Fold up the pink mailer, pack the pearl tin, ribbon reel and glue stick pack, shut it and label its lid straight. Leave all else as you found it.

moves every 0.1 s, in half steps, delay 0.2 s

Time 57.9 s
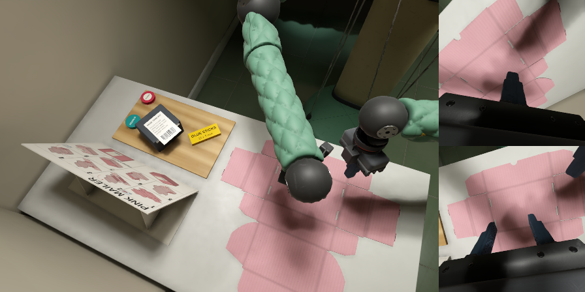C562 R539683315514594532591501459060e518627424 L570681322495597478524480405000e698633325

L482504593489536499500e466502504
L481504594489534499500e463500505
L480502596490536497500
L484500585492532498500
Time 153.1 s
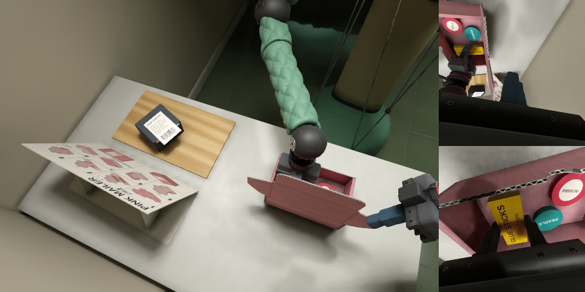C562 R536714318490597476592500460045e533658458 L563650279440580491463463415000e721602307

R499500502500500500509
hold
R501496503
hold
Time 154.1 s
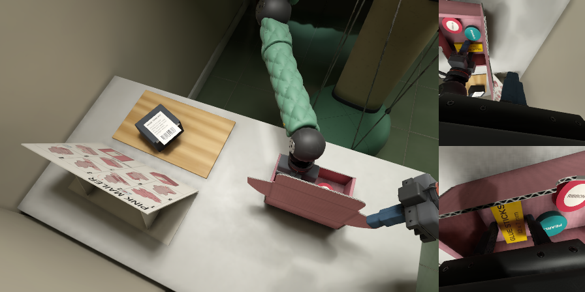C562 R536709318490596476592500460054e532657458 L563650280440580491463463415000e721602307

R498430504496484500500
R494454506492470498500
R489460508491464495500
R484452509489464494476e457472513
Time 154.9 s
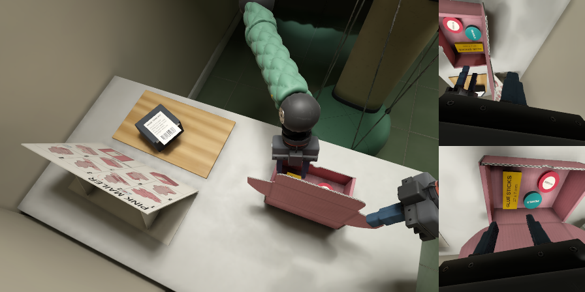C562 R532682320503594465600495496033e516648465 L563650280440580491463463415000e721602307

R471438503488464496500
R470440502488464496500
R470450500491464495500
R469454495491462495500
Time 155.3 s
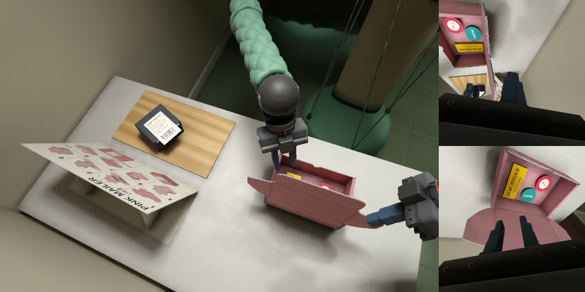C562 R526668321516591461597493524030e507641467 L563650280440580491463463415000e721602307

R472464489491462495500
R473472488490464497500
R474480486490464497500
R475488484491464495500
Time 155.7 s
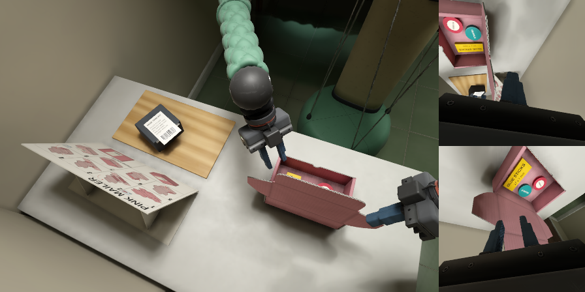C562 R519660319531587462585493551030e502635464 L563650280440580491463463415000e721602307

R476496485489464494500
R478504486488464496500
R477508488490464497500
R480512491490464497500
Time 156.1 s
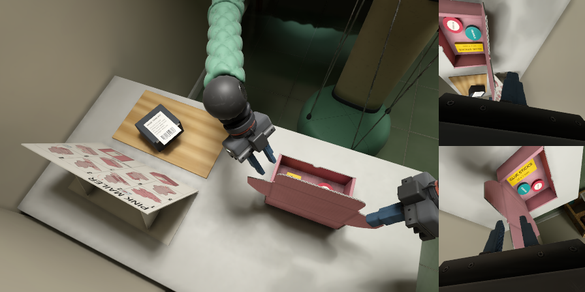C562 R513659315544583466568495573030e501631459 L563650280440580491463463415000e721602307

R479514493490464497500
R481516497491466495500
R491508500495480497500
hold
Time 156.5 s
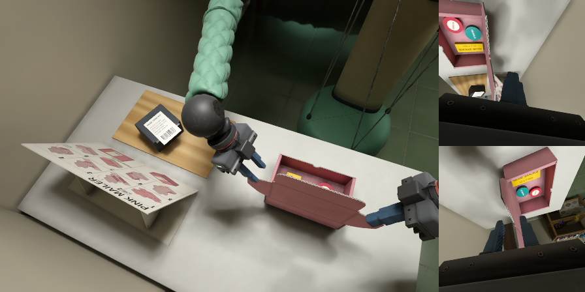C562 R509662312555579473545499589030e502629451 L563650280440580491463463415000e721602307

R501496503
hold
hold
hold
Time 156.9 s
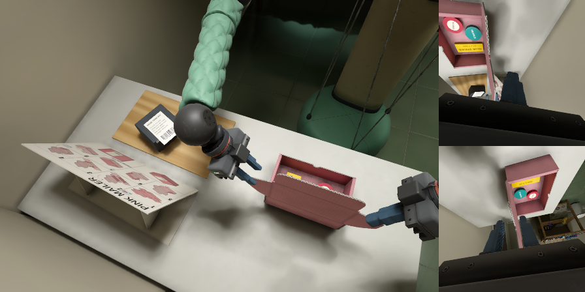C562 R508663312557578476539500592030e502628451 L563650280440580491463463415000e721601307

L499498502
L498496504
hold
hold
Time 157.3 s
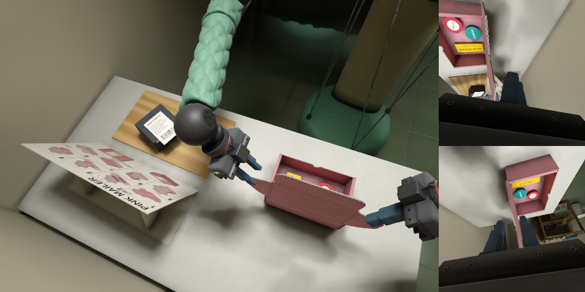C562 R508663312557578476540500592030e502628451 L563650280440580491463463415000e721602307

hold
R524530493 L470496518
R548564483 L439496533
R559580479 L426496540e415510497
R553570481 L426494540
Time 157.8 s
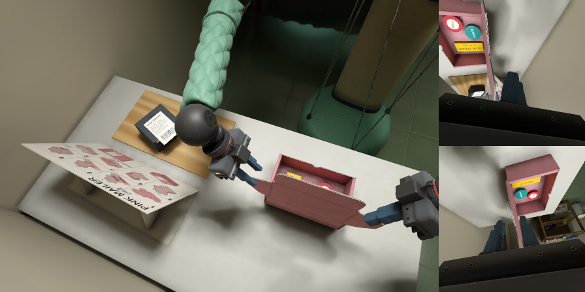C562 R511668311557578476540500592030e506632449 L558649283440579491463463415000e715603307

R535544489 L428492541
R515516497 L433492539
R504498502 L462494525
hold
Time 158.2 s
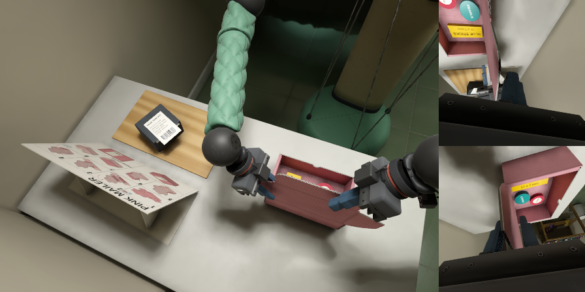C562 R520681307557578476540500592030e511636447 L542649291440580491463463415000e700605307

hold
R502496501500500500470
hold
R502496501
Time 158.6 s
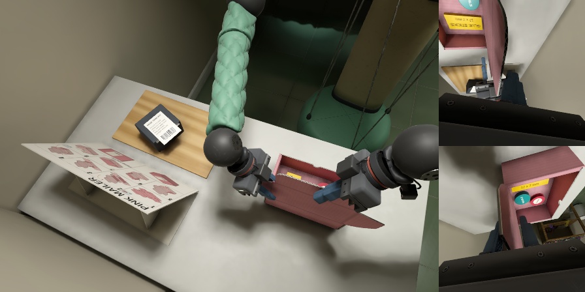C562 R521681307557578476540500592030e511636447 L539649293440580491463463415000e698605307

hold
L502496508
L511498535
L517502561
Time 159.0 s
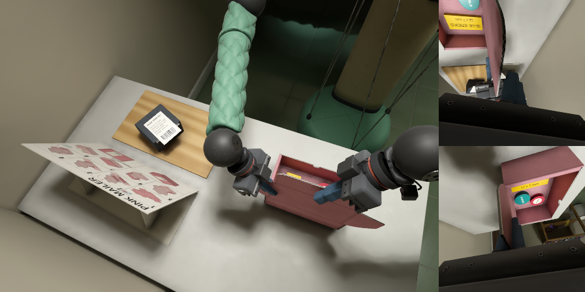C562 R521681307557578476540500592003e511636447 L539649292440580491463463415000e698605307

L520514568
L517532566
L510558558e493532517
L501580544
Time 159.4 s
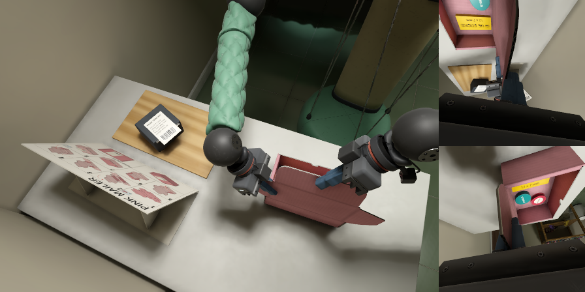C562 R521681308557578475539501592003e511636447 L542651304440579490464462415000e702609309

L495584518
L492580498
L490562481
L487548473
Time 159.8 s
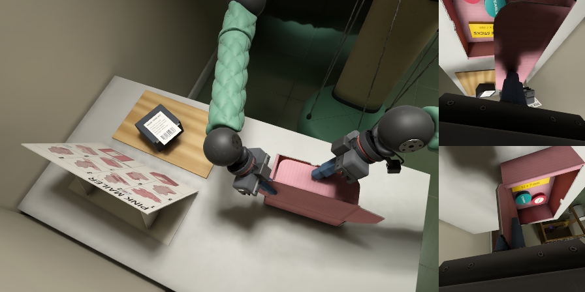C562 R520681308557578476539501592003e511636447 L542666310440580491463462415000e702616313

L491528479
L502510496
L528496529
L555488554500500500540
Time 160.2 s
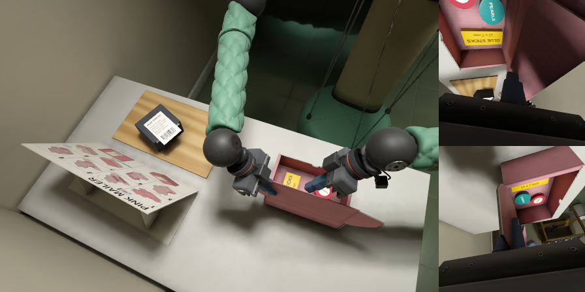C562 R521681307557578476540500592003e511636446 L540675306440580491463463415000e700618314

L575486547503500499500
L585484523504500497500
L586484492506500497500e565472489
R500498500500500500529 L586486467509500496500e565460485
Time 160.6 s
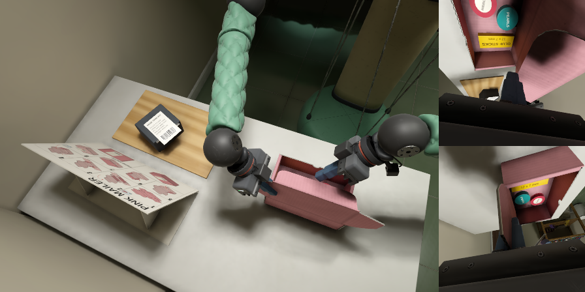C562 R521681307557578475540500592003e511636447 L553673315440580492463464414014e714618315

L585484457509500496500
L583484456510500494500
L580482452512500495500
L574482447514500494500
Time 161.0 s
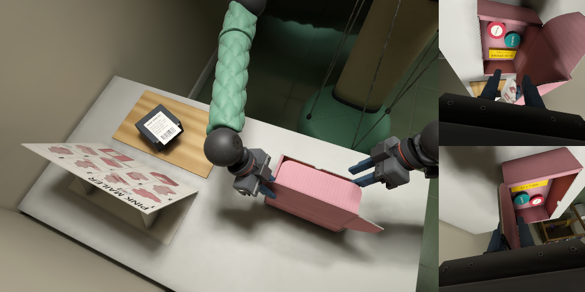C562 R521681307557578475540500592032e511636446 L571670308443582497462470412040e730610313

L546484436518500492500
R495496504499498502500 L514486423524500490500
R472490514502500508500 L487498423527500487500
R446482525507500513500 L472512430525500488500
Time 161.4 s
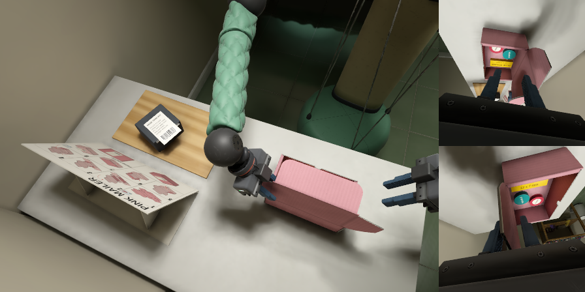C562 R521681307557579475540500592032e511636447 L584667295447584507461483410040e736603311

R434478530508500515500 L461542467515500492500
R440478531506500514500 L460560499506500497500
R465484522503500511500 L475542512
hold
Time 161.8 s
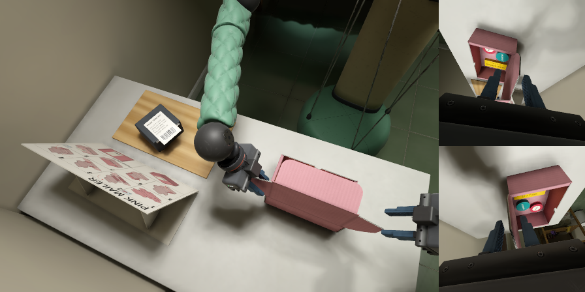C562 R510678311549585479540500592032e504631450 L578674283453586521460500408040e723607310

hold
L504498502
hold
R501500503500502500500 L498500499500502500500
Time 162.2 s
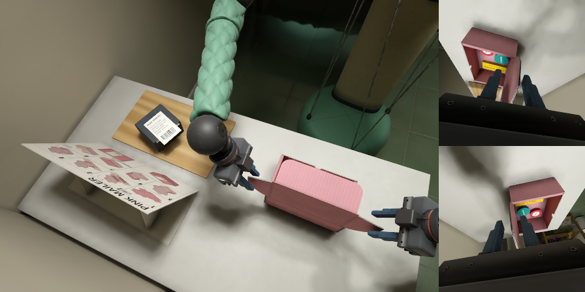C562 R507677313546586480540500592032e504630450 L576677284453586521460500408040e722608310

R500498504500504500500 L496498495500504500500
R501498507500506500500 L495496493500506500500e471498496
L496496495
R502496505500502500500 L499496497498502499500
